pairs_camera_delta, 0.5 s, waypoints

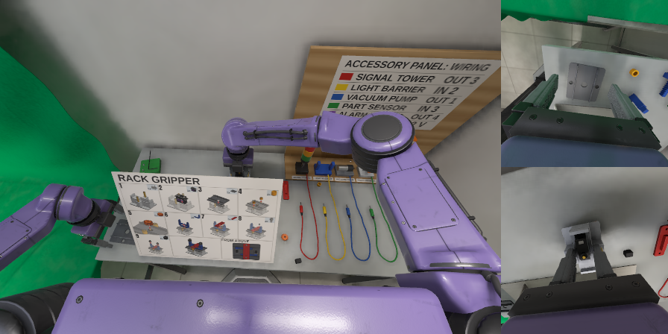R -39 23 729, -1 55 83, 100 5 -3, 34. L -429 192 634, 0 54 84, 12 -84 53, 94. Base. Head 1 58. Camera 1537, 0 -54 -84

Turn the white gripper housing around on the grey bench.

R: position x=-9 y=+10 z=+3 rotation rx=+0.0 ry=-7.4 rz=-11.8 grip=+40 | L: position x=+0 y=+0 z=+0 rotation rx=-0.1 ry=+0.0 rz=+0.0 | base forward=+0 left=+0 turn_left=+0.0
